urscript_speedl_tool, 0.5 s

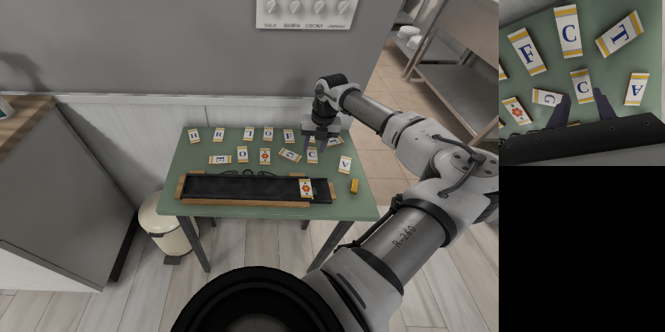R 215 550 539, 0 100 0, 99 0 -12, 43. Camera 594, 0 77 64, 100 0 0

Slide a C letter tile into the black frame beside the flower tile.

speedl(in_tool([0.006, 0.005, 0.044, 0.00, 0.00, 0.00]), a=5)
rq_move(149)
